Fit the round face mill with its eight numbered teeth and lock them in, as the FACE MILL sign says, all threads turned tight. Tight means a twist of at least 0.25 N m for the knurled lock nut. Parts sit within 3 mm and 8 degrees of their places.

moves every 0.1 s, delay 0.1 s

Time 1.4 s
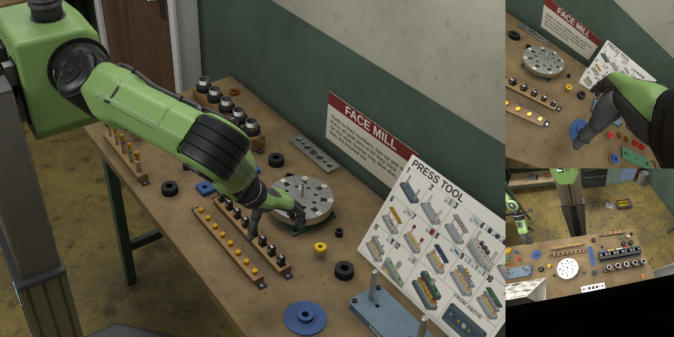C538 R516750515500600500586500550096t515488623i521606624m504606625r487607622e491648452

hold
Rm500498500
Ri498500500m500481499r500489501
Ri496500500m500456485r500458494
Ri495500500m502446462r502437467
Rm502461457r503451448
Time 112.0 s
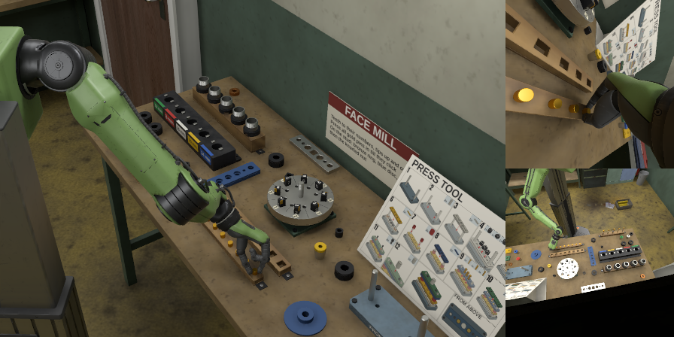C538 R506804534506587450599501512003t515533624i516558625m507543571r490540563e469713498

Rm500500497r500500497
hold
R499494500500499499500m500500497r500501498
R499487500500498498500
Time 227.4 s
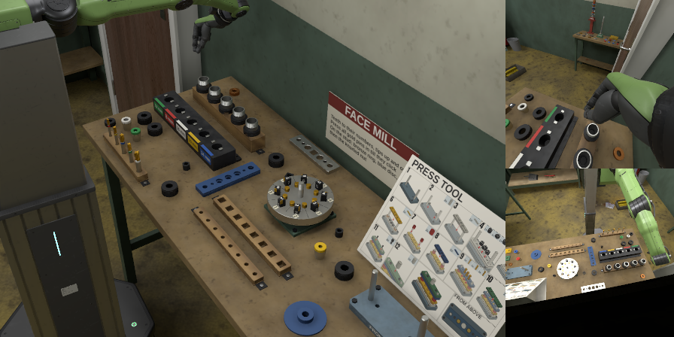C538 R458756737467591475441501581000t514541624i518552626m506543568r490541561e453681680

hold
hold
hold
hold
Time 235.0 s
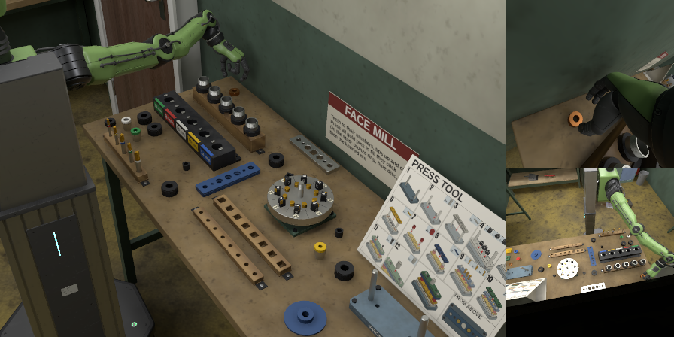C538 R487793757500600499593500463052t515513624i524580625m506580625r490540566e429739701

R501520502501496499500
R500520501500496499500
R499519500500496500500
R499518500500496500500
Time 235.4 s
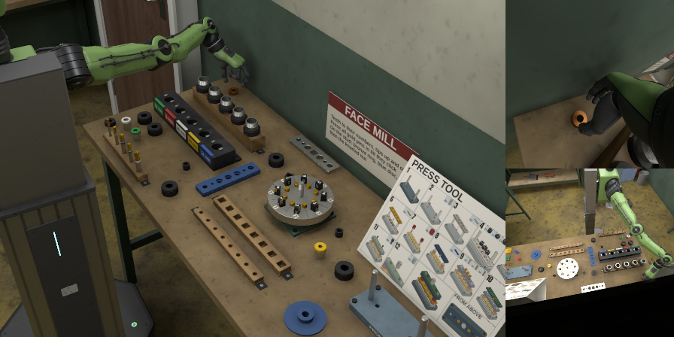C538 R488801758500600500595500468052t515513624i524580625m506580625r490540566e428741701

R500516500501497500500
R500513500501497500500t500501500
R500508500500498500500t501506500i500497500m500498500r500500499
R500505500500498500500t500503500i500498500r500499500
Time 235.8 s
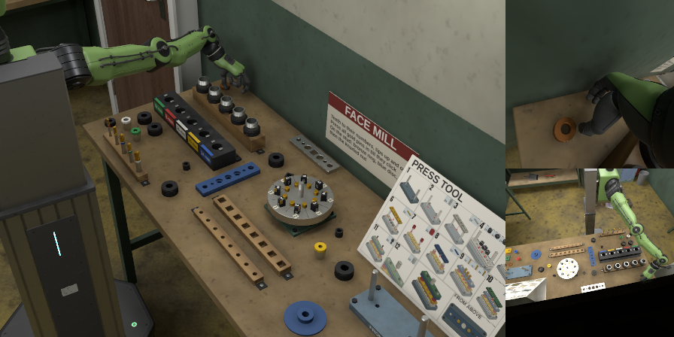C538 R488807758500600501596500472052t515513624i524580625m506580625r490540566e427742701

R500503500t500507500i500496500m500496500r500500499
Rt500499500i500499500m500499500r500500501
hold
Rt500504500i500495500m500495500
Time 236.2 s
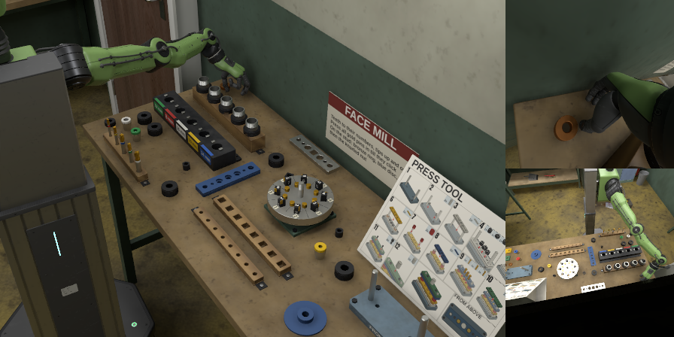C538 R488809758500600501597500474044t515518624i524577625m506577625r490540566e426743701

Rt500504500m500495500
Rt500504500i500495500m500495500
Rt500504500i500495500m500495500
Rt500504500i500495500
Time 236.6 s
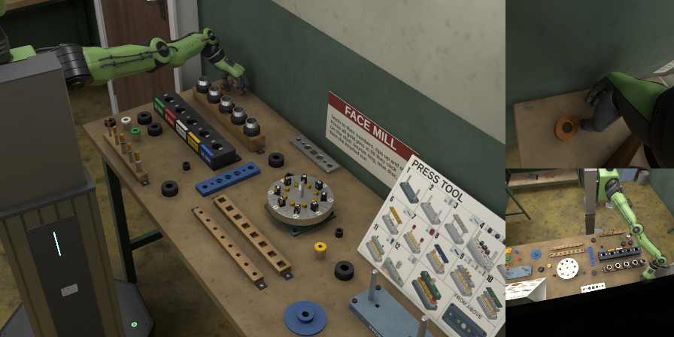C538 R488809758500600501597500474035t515521624i524571625m506572625r490540567e426743701

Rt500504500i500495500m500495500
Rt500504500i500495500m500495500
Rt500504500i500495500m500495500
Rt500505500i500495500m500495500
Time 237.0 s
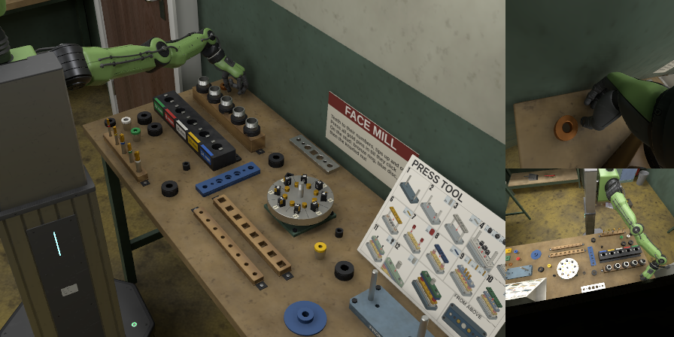C538 R488809758500600501597500474024t515526624i524565625m506565625r490540567e426743701

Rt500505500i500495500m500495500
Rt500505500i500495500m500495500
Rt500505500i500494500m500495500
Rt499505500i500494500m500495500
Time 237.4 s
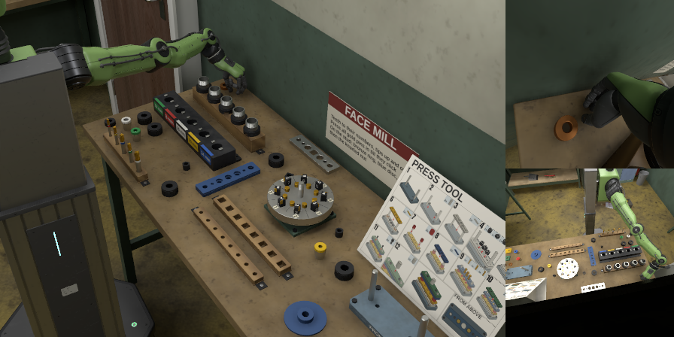C538 R488809758500600501597500474012t516532625i524558626m506559625r490540567e426743701

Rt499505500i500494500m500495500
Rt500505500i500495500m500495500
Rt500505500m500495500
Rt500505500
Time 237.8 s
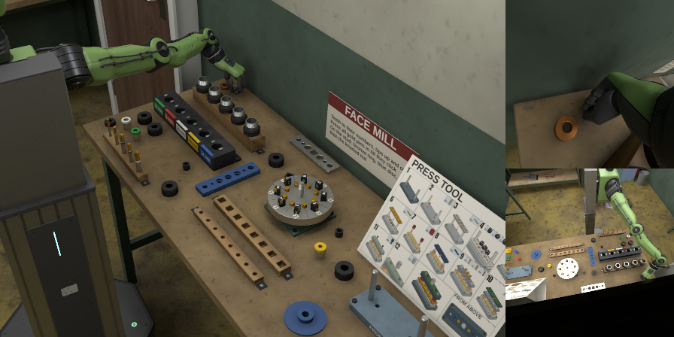C538 R488809758500600501597500474000t515538625i524552626m506553625r490540567e426743701

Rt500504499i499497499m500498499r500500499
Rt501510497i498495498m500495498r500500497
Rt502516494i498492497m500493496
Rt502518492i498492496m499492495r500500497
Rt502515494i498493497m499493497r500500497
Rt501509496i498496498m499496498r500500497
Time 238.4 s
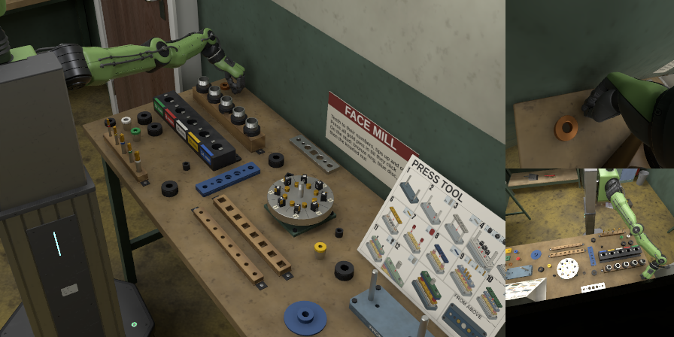C538 R488809758500600501597500474000t515544624i524549625m506549624r490540563e426743701

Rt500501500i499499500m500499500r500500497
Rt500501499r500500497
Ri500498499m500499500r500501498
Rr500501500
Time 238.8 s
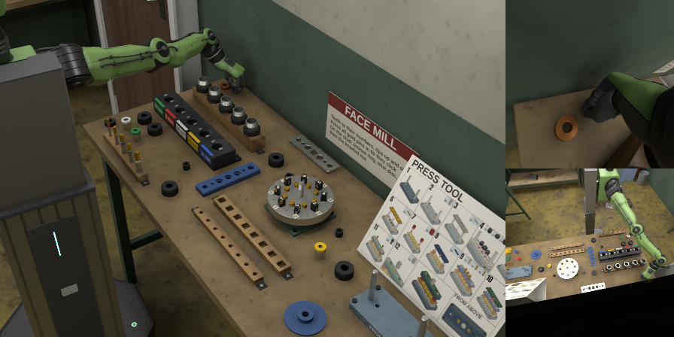C538 R488809758500600501597500474000t515542624i524551626m506550625r490540559e426743701

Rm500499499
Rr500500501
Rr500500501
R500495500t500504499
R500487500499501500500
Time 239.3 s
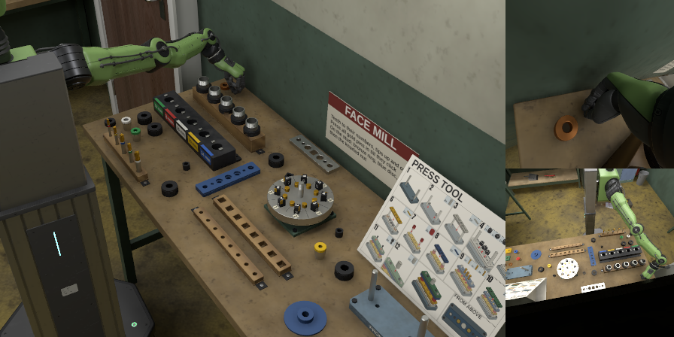C538 R488809758500600501597500474000t515541624i524550625m506550625r490541560e426743701

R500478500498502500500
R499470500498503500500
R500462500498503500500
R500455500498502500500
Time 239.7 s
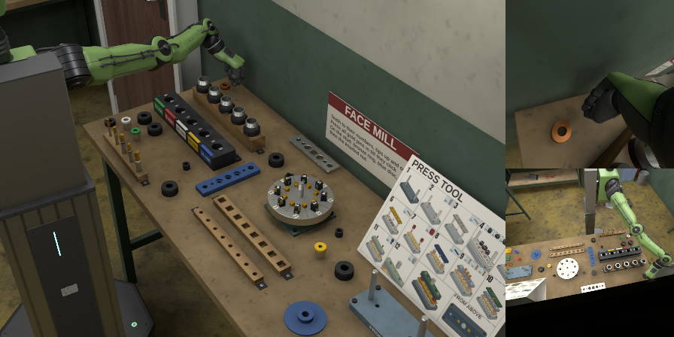C538 R488799758500600498596500471000t515542624i524550625m506550625r490541560e428741701

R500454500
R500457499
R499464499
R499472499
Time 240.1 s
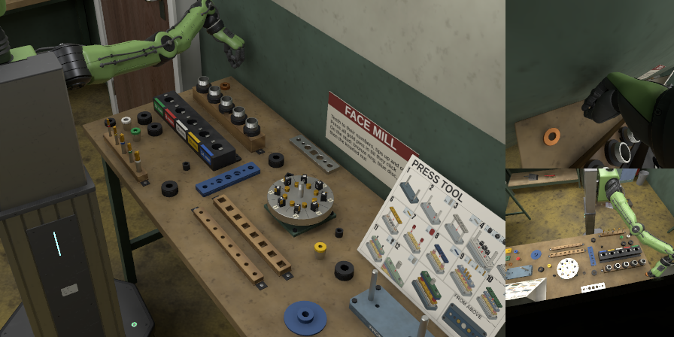C538 R488780758500600497595499470000t515542624i524550625m506550625r490541560e432736700

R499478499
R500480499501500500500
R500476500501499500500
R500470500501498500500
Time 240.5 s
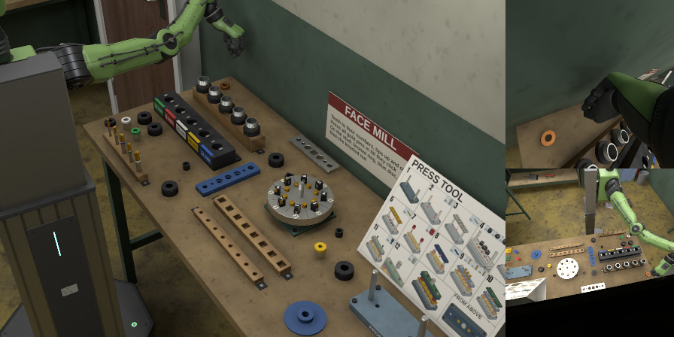C538 R488771758500600497595499470000t515542624i524550625m506550625r490541560e434734699

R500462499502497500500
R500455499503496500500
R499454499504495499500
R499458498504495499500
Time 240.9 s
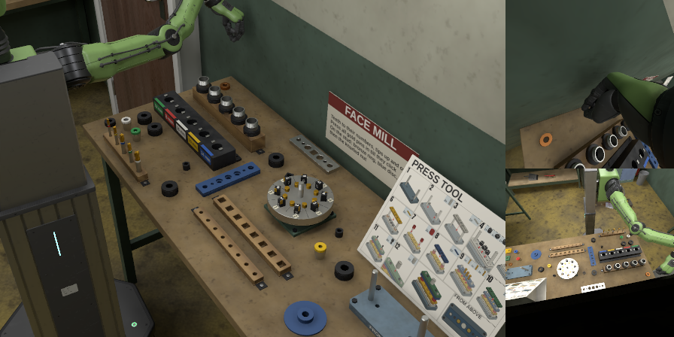C538 R488756758500600500597500474000t515542624i524550625m506550625r490541560e437729698

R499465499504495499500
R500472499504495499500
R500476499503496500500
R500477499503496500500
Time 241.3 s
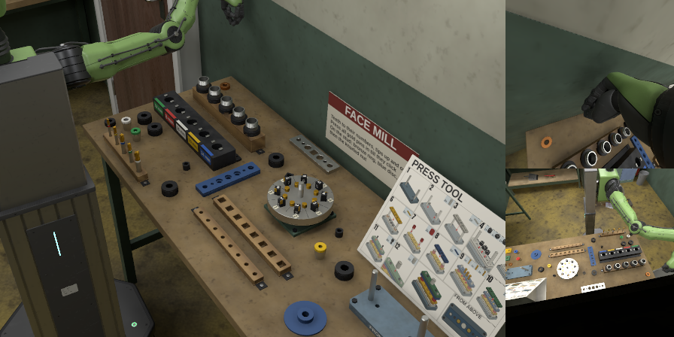C538 R487740758502600507598500482000t515542624i524550625m506550625r490541560e439725696

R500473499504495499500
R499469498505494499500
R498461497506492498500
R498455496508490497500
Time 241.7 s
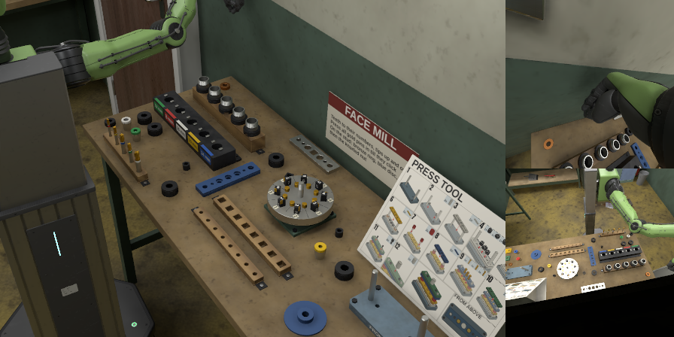C538 R487728758502599513599500490000t515542624i524550625m506550625r490541560e440722696

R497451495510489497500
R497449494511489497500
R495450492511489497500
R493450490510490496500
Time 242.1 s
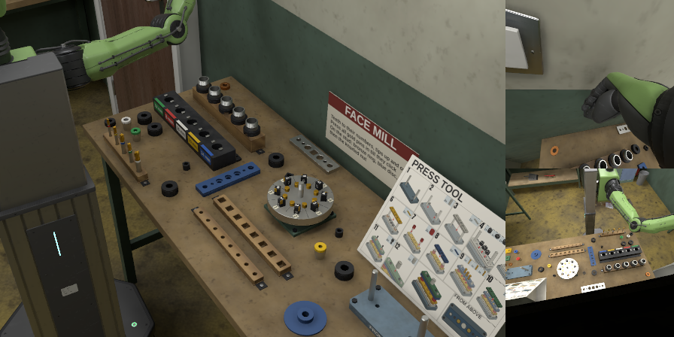C538 R486707756503596528600495505000t515542624i524550625m506550625r490541560e442717694

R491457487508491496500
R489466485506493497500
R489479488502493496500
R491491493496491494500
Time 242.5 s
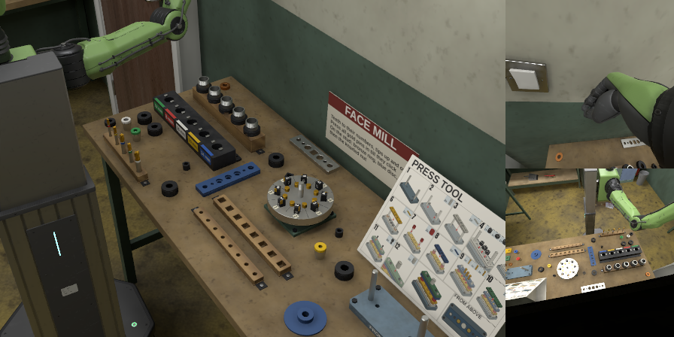C538 R482690751504592538598489517000t515542624i524550625m506550625r490541560e442712694

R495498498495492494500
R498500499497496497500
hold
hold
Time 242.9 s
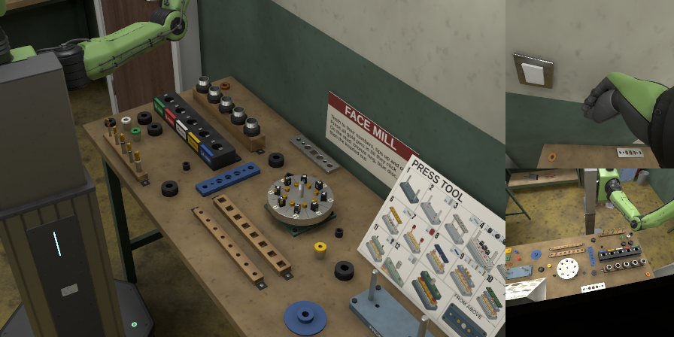C538 R481689749507594533595484526000t515542624i524550625m506550625r490541560e442713694

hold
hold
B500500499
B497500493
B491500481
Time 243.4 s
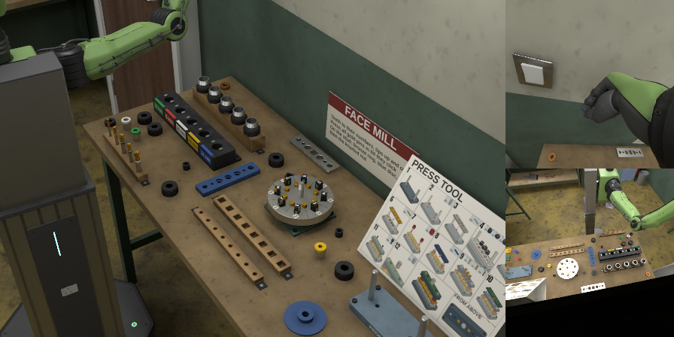C538 R481689749507594533595484526000t515542624i524550625m506550625r490541560e442713694

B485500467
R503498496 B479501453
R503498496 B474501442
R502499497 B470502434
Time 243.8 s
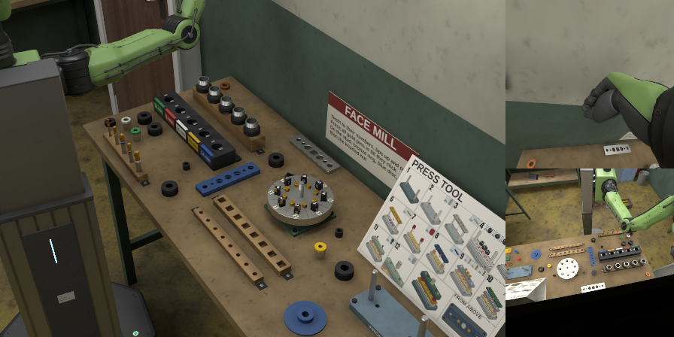C538 R496689733510594533597484517000t515542624i524550625m506550625r490541560e452713681

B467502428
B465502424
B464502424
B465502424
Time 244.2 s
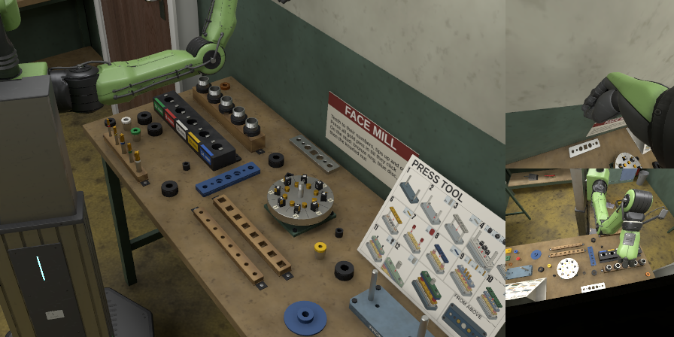C538 R529689680517594530599484494000t515542624i524550625m506550625r490541560e472712646

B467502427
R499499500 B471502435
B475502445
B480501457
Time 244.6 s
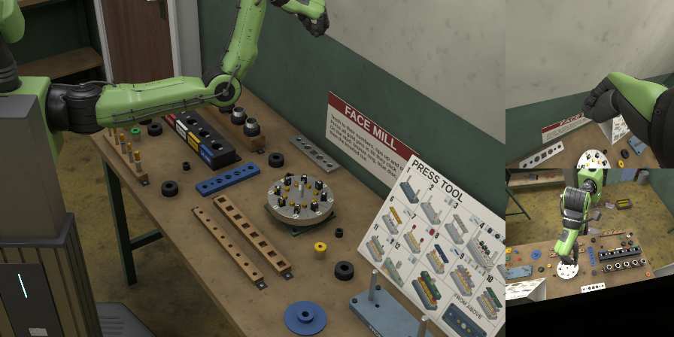C538 R547689629523594526595484474000t515542624i524550625m506550625r490541560e485712606

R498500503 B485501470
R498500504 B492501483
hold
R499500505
